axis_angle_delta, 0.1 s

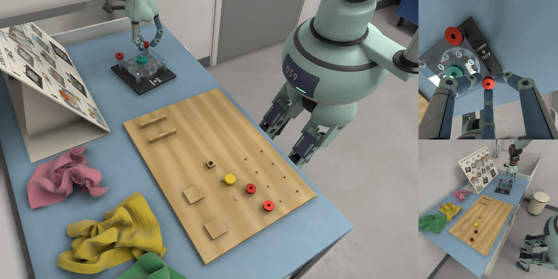R 445 -305 67, 0 0 -100, -78 -63 0, 27, tips 0 -22 146, 18 11 146, -18 11 146. Base. Camera 739 479 606, -38 -52 -77, -85 53 6

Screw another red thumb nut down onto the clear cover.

position: 0.0 0.0 0.0; rotation: 0.00 0.00 1.00 29.7; gripper: 2.8; thumb: 0.0 0.0 0.0; index: 0.0 0.0 0.1; middle: -0.1 0.0 0.0
